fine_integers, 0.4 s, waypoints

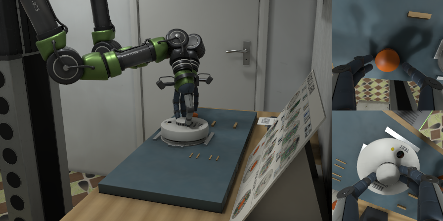R 488 -4 91, 0 0 -100, -57 82 0, 47, tips 0 -32 146, 12 32 147, -12 32 147. L 446 197 59, 0 0 -100, 0 -100 0, 64, tips 0 41 145, 12 -40 147, -12 -40 147. Base. Camera 798 -1022 431, -33 90 -28, 94 33 -3
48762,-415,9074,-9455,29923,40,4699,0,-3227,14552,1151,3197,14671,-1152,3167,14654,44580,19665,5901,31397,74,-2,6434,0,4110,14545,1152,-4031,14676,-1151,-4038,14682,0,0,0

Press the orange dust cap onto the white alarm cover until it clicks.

48674,-543,8425,-9570,29842,-72,3237,0,-2647,14396,1152,2637,14606,-1152,2612,14566,44711,19680,4490,31402,76,-1,6454,0,4127,14544,1152,-4085,14661,-1151,-4007,14673,20,-2,0
